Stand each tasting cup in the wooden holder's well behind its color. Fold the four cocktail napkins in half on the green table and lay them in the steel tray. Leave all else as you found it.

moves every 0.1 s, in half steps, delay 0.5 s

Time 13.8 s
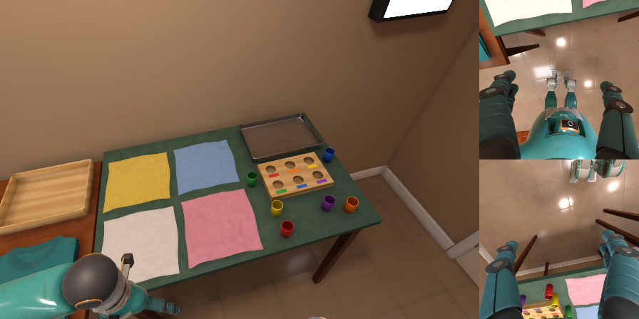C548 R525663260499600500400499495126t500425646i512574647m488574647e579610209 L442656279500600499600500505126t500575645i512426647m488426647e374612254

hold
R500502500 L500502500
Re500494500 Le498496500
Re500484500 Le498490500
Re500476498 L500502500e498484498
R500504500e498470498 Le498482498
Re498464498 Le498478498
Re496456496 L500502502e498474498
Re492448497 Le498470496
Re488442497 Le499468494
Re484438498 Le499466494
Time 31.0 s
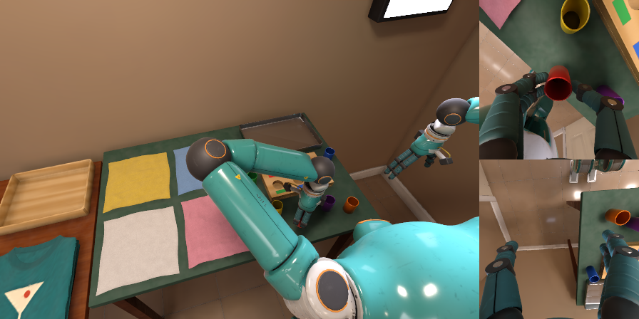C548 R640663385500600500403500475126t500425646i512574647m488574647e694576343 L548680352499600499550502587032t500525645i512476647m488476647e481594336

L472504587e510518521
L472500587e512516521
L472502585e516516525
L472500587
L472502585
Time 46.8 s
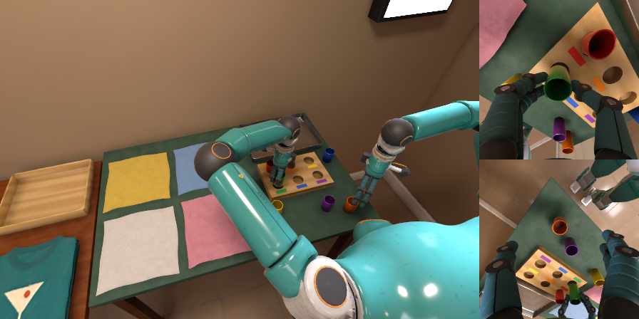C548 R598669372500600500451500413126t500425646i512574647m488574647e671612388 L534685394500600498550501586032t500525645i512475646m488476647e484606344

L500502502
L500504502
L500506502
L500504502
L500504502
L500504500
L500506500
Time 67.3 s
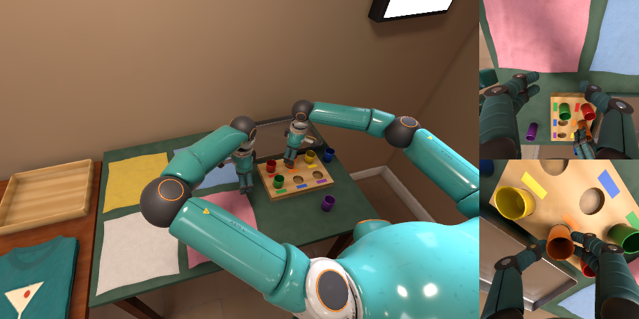C548 R550689420501600501452501412032t500475645i512525647m488524646e618627389 L499670377499600500475500597062t500540646i512462647m488461647e464598314

R500512500
R500512500
R500512500
hold
hold
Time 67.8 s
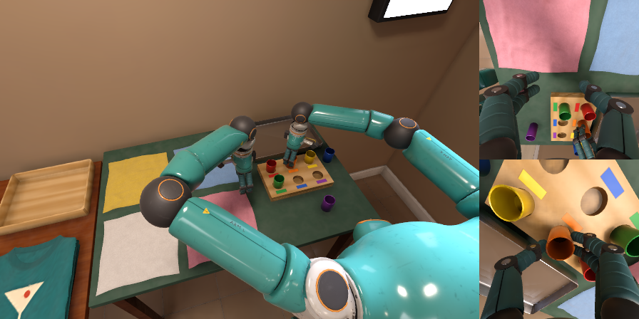C548 R550691420501600501452501412032t500475645i512525647m488524646e618628389 L499670377499600500475500597062t500540646i512462647m488461647e464598314

hold
Rt500504499i500497499m500497499
Rt500499500i500500501m500500501
Rt500498500i500502500m500501500
Rt500497500i500503500m500503500
Rt500497500i500504500m500504500
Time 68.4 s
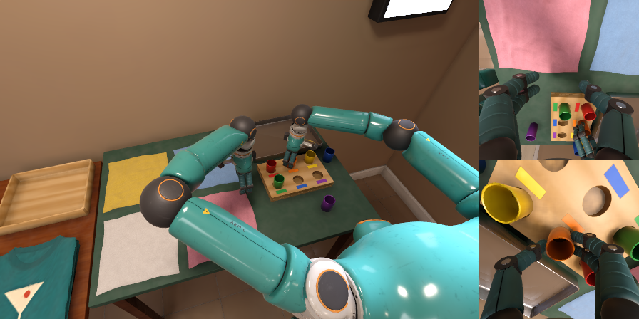C548 R550693420501600501452501412032t500475645i512525647m488524646e618630389 L499670377499600500475500597062t500540646i512462647m488461647e464598314

Rt500493500i500508500m500508500
Rt500489500i500511500m500511500
Rm500510500
Rt500494500
hold
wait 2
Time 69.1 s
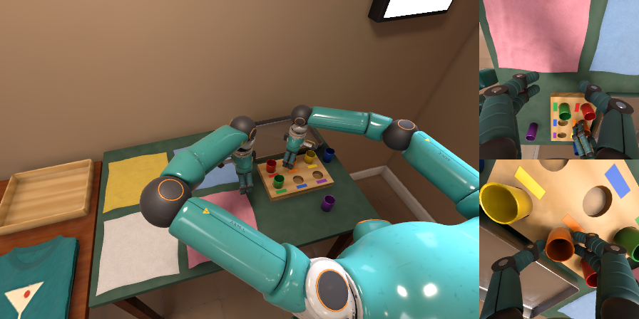C548 R550694420501600501452501412046t500468645i512532647m488531646e618630389 L499670377499600500475500597062t500540646i512462647m488461647e464598313

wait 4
R500496500
R500486500
R500472500
R500460500
R502452500
R504448502
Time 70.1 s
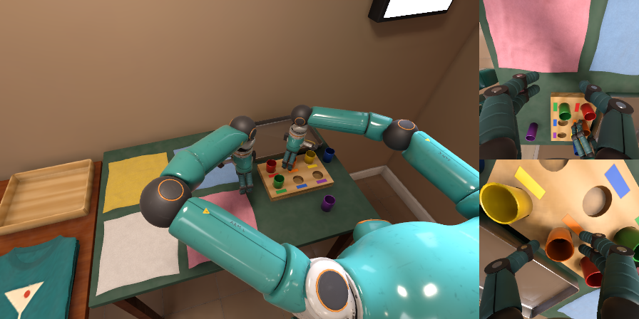C548 R550694420501600501452501412061t500460645i512538647m488539646e618630389 L499670377499600500475500597062t500540646i512462647m488461647e464598313

R519456506e517470504
R539472512
R560486518
R572496521
R577498523
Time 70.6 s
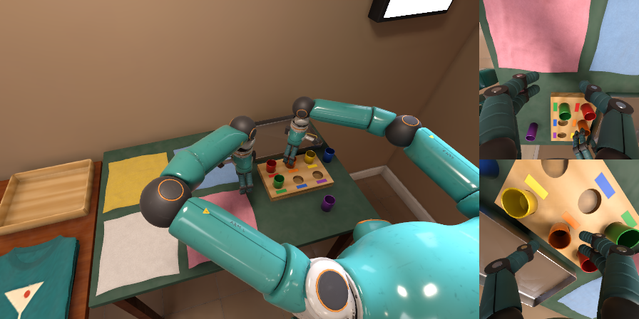C548 R550683420501600501452501412061t500460645i512538647m488539646e619624389 L499670377499600500475500597062t500540646i512462647m488461647e464598313

R577498523498500498500
R577500525e563494506
R575500525
R573500523
R570500521
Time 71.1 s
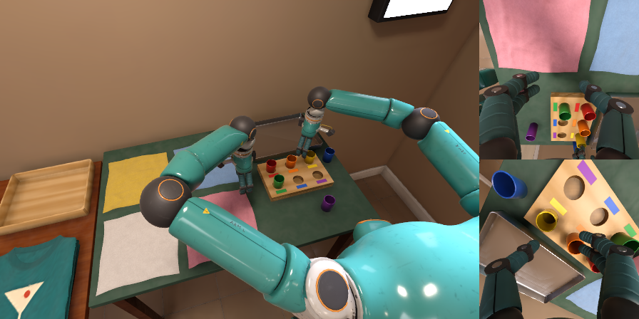C548 R566678425501600501452501412061t500460645i512538647m488539646e634622393 L499670377499600500475500597062t500540646i512462647m488461647e464598313

R560502518
R544514514
R525522508500502498500
R510520503
R502514500
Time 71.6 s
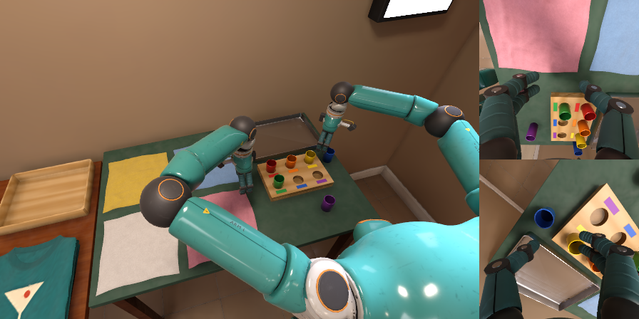C548 R584678430502600500452501412061t500460645i512538647m488539646e648621394 L499670377499600500475500597062t500540646i512462647m488461647e464597314

hold
hold
hold
R498508500500498502500
R498516502
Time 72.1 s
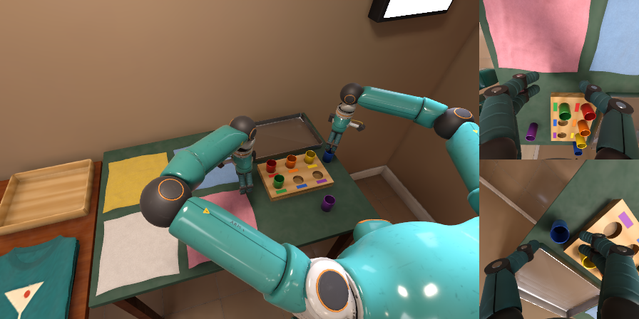C548 R593682432502600500451501413061t500460645i512538647m488539646e656623393 L499670377499600500475500597062t500540646i512462647m488461647e464598314

R500524502
R500530500
R500532500
R498530500e502508500
R500530500
R500528500
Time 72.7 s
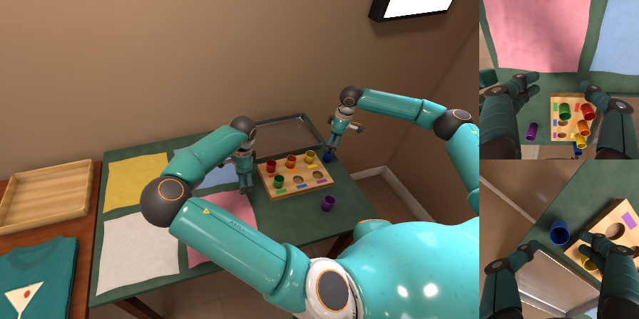C548 R592685433501600500452501412061t500460645i512538647m488539646e656624393 L499670377499600500475500597062t500540646i512462647m488461647e464597314

R500522500
R502516500
R500508500
hold
hold
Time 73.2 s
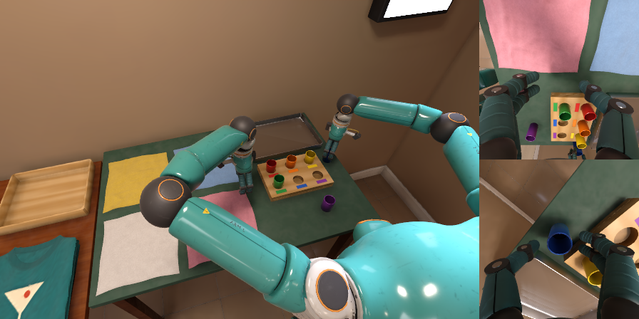C548 R592693432502600500452501412061t500460645i512538647m488539646e656628394 L499670377499600500475500597062t500540646i512462647m488461647e464598314

hold
Rt500505500i500495500m500495500
hold
Rt500505500i500495500m500495500
Rt500505500i500495500m500495500
Rt500505500i500495500m500495500
Rt500505500i500495500m500495500
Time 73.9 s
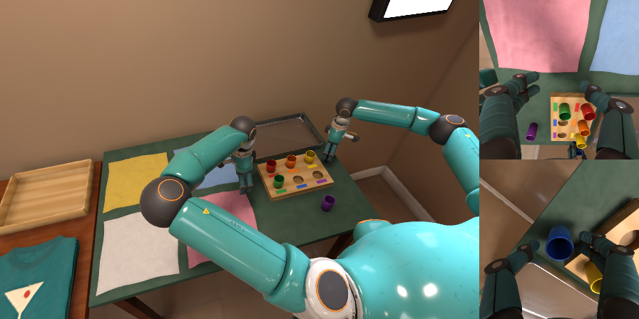C548 R592696432502600500452501412061t500460645i512538647m488539646e656630394 L499670377499600500475500597062t500540646i512462647m488461647e464598313

Rt500505500i500495500m500495500
Rt500505500i500494500m500495500
Rt500505500i500494500m500495500
Rt500505500i500494500m500495500
Rt500499500i500499500m500495500
Rt500503499i500497499m500499500
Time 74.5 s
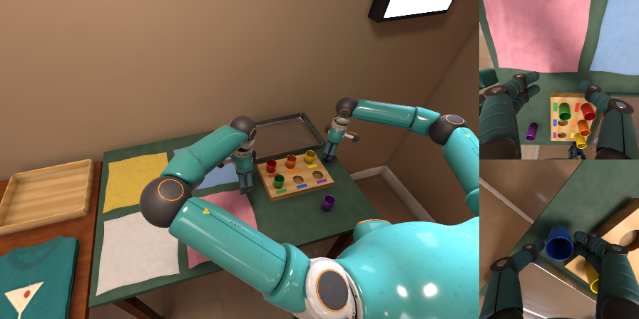C548 R592696432502600500452501412044t500469645i512530647m488530646e656629394 L499670377499600500475500597062t500540646i512462647m488461647e464598314

Rt500507498i500495498m500497499
Rt500511497i500493498m500495498
hold
Ri500493498m500494498
hold
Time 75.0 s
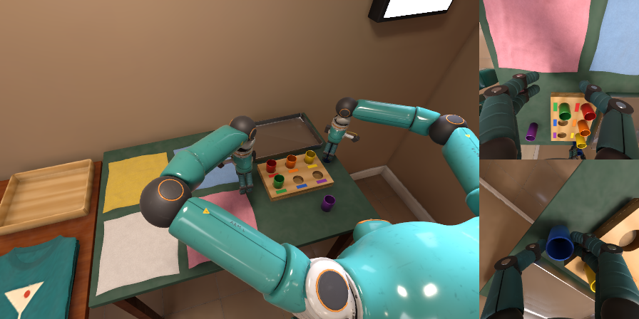C548 R592696432502600500452501412034t500473646i512525647m488525647e656629394 L499670377499600500475500597062t500540646i512462647m488461647e464598314

hold
R500490500
R500476500
R500460500
R500450500
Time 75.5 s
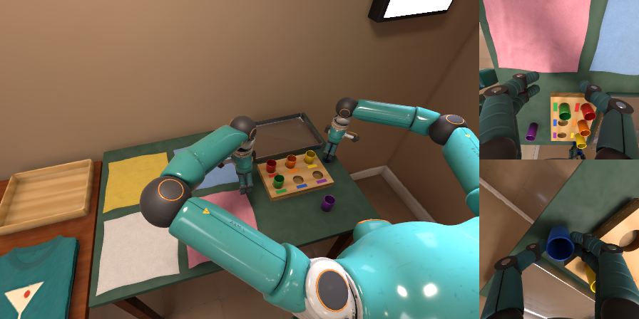C548 R592696432502600500452501412032t500475645i512524647m488525646e656630394 L499670377499600500475500597062t500540646i512462647m488461647e464598314

R500442500
R498438498
R493438493
R485446485e490466497
R467466469
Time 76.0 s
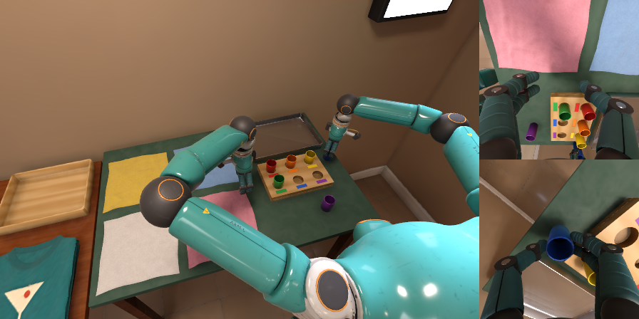C548 R592691433501600500452501412032t500475645i512524647m488524646e656627394 L499670377499600500475500597062t500540646i512462647m488461647e464598313

R447486455
R438500446
R438500444
R440500443
R440500445
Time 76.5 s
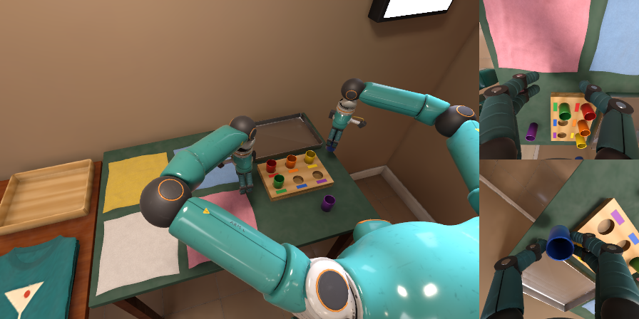C548 R591675431501600500452501412032t500475645i512524647m488524646e655620393 L499670377499600500475500597062t500540646i512462647m488461647e464598314

R438500446e453494496
R438500446e451492495
R443502447e453496494
R447504451
R458512462
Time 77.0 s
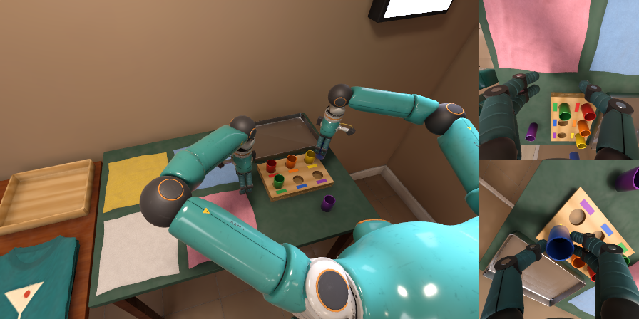C548 R575674418502600500452501412032t500475645i512524647m488524646e646619394 L499670377499600500475500597062t500540646i512462647m488461647e464598314

R471522475
R487534487
R495540494
R500540500
R500538500
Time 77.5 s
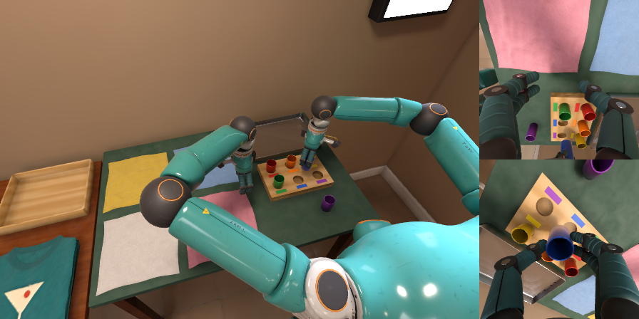C548 R558674403502600500452501412032t500475645i512524647m488524646e631618392 L499670377499600500475500597062t500540646i512462647m488461647e464598314

R500530500
R500522500
hold
R502504500
hold
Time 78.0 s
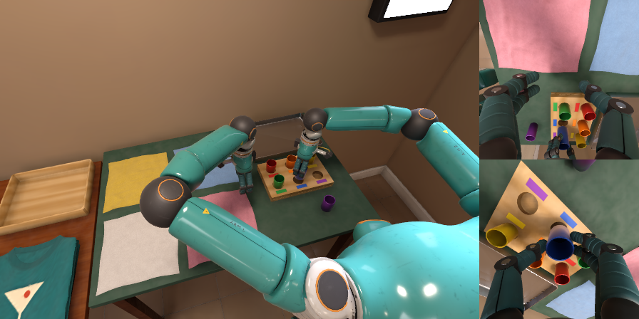C548 R555683400502600500452501412032t500475645i512524647m488524646e629623392 L499670377499600500475500597062t500540646i512462647m488461647e464598314

hold
R500500504
R499500506
hold
hold
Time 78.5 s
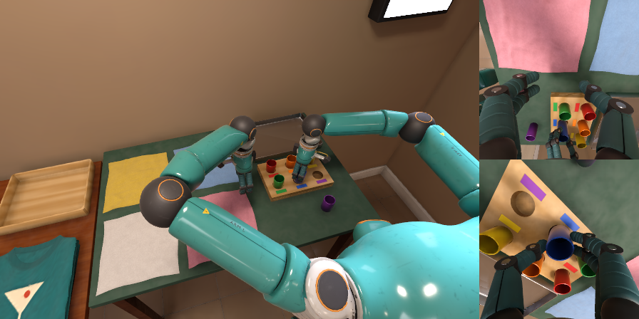C548 R555688400501600500452501412032t500475645i512524647m488524646e629626393 L499670377499600500475500597062t500540646i512462647m488461647e464598313

hold
R500500500
R500502500
R500504500
R502506500
